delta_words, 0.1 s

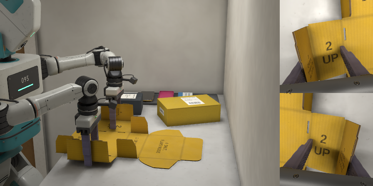R -175 590 1245, 1 100 5, -19 5 -98, 72. L -112 591 1570, -1 100 -5, -18 -5 -98, 72. Base. Camera 1411, 0 28 96, 100 1 0

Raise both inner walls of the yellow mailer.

R right 1 up 15 away 6 tipaway 2 close 2 L left 1 up 15 near 7 tipnear 2 close 2
